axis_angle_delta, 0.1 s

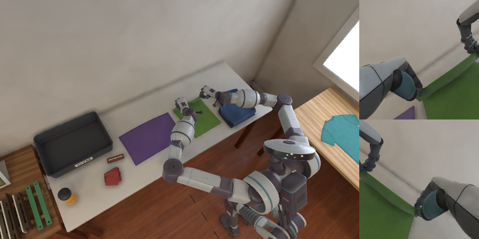R 933 -85 89, 42 6 -91, 90 13 42, 0, tips 21 46 154, 29 65 155, 5 60 154. L 935 143 91, 42 -5 -91, -90 13 -42, 0, tips 18 -46 154, 25 -68 156, 6 -65 155. Base. Camera 116 837 1546, 41 -36 -84, -56 -83 8

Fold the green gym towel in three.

right position: -2.1 0.0 -0.5; rotation: 0.12 -0.99 0.00 3.0; thumb: 0.4 3.0 -1.2; index: -0.1 -2.1 -0.9; middle: 0.1 -0.9 -0.5
left position: -2.1 0.0 -0.5; rotation: -0.05 -1.00 0.00 3.1; thumb: 0.6 -3.1 -1.2; index: 0.3 2.3 -0.9; middle: 0.1 1.0 -0.5
base: 0.0 0.0 0.0
